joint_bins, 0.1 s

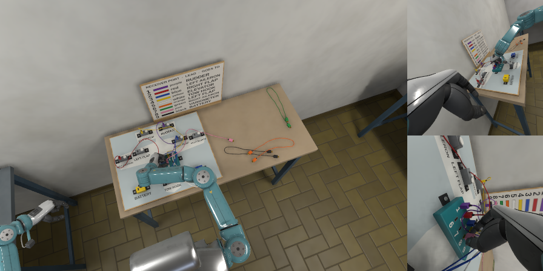R joints 104 2 -102 74 50 -99 61, 608 -73 62, -1 -59 -81, 100 -2 0, 3, tips 16 35 124, 16 60 126, 7 45 63. L joints 128 82 -94 90 129 -78 -25, 472 391 242, -4 -31 -95, -75 63 -17, 15, tips 15 -26 125, 15 -67 125, 6 -43 74. Torso joints 229. Base. Camera 98 -129 1356, 41 -13 -90, -34 -94 -2

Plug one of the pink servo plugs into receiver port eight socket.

127 127 129 125 130 127 129 0 128 130 127 128 126 127 128 128 128 128 128 128 128 128 128 128 39 128 128 128 128 128 128 128 128 128 128 128 128 128
